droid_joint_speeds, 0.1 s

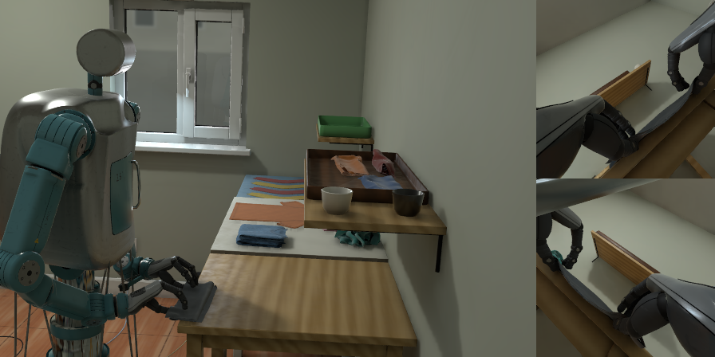R joints -10 27 -58 89 -124 -57 135, 306 -81 16, 81 25 -52, 50 16 85, 9, tips 15 34 125, 21 59 125, 4 56 126. L joints -8 28 -62 89 -121 -59 133, 305 78 16, 81 -26 -52, -50 16 -85, 7, tips 16 -33 125, 21 -55 126, 4 -56 126. Torso joints 325. Base. Camera 616 -1687 710, -6 98 -21, 100 6 4

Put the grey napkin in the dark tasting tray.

[-0.02, -0.02, 0.01, -0.01, 0.02, -0.02, 0.00, 1.00, 0.001, 0.016, 0.000, 0.000, -0.013, 0.001, 0.000, -0.021, 0.000, -0.02, 0.01, 0.00, 0.02, 0.03, 0.03, -0.01, 1.00, -0.005, -0.015, 0.000, 0.000, 0.022, -0.004, 0.000, 0.016, 0.000, 0.000, 0.000, 0.000, 0.00]
